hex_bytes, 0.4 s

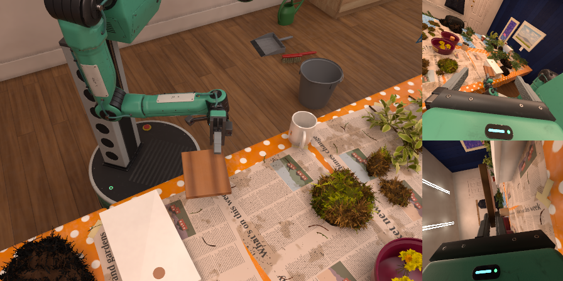R 20 759 617, -2 0 -100, -1 100 0, 13. L 255 388 1009, -31 21 -93, -91 -36 22, 110. Camera 888, 0 75 66, 100 0 0

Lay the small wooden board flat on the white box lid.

99D75EC3D7F6B3B803FFF800800800800800800000
